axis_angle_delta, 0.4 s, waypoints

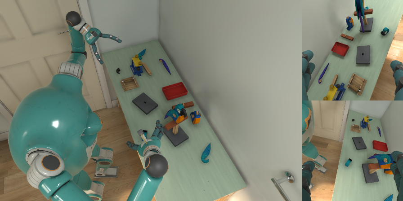R 396 -75 398, -21 79 -58, 84 44 30, 126, tips 0 -75 146, 12 74 147, -12 74 147. L 196 418 405, 70 -25 -67, -62 -68 -40, 126, tips 0 75 145, 12 -74 147, -12 -74 147. Base. Camera 438 -536 1249, -2 60 -80, 100 2 -1

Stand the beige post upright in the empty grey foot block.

right position: 0.1 0.1 0.0; rotation: -0.99 0.01 -0.12 0.2
left position: 0.1 0.0 -0.1; rotation: -0.98 0.19 -0.05 0.1
base: 2.6 6.4 -3.5
